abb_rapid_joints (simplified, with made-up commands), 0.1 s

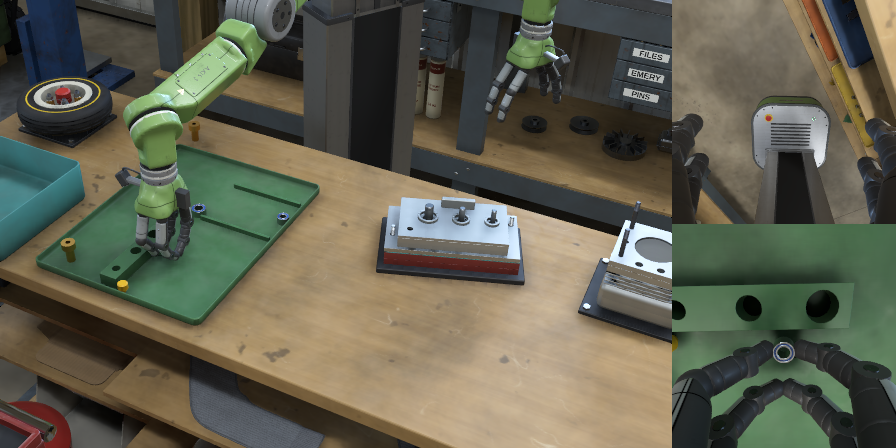R joints 64 40 21 19 151 97 -35, 329 -712 33, 0 0 -100, -52 85 0, 14, tips 18 -15 146, 18 15 146, -18 4 146, -18 -7 146. L joints -26 -39 83 64 126 140 -118, 386 46 134, 0 0 -100, 0 -100 0, 126, tips 18 74 147, 18 -74 147, -18 -74 147, -18 74 147. Torso joints 781. Base. Camera 1491 -1130 984, -67 44 -60, 54 84 2
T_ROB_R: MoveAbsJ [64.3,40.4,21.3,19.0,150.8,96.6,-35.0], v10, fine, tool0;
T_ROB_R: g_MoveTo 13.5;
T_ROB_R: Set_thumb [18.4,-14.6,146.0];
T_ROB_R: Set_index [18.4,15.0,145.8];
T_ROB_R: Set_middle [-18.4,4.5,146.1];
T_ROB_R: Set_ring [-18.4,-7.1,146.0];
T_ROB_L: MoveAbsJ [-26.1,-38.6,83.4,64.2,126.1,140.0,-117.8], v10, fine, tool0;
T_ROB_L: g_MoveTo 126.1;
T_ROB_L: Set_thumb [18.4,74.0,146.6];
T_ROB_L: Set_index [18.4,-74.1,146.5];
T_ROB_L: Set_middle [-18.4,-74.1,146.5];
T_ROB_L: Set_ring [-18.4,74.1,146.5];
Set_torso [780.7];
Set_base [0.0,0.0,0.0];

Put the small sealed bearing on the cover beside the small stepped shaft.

T_ROB_R: MoveAbsJ [64.3,38.0,25.7,19.6,149.2,100.2,-36.5], v200, fine, tool0;
T_ROB_R: g_MoveTo 0.0;
T_ROB_R: Set_thumb [18.3,-8.7,144.0];
T_ROB_R: Set_index [18.4,6.0,142.6];
T_ROB_R: Set_middle [-18.4,-5.1,141.5];
T_ROB_R: Set_ring [-18.4,2.4,142.2];
Set_base [0.1,0.0,0.0];
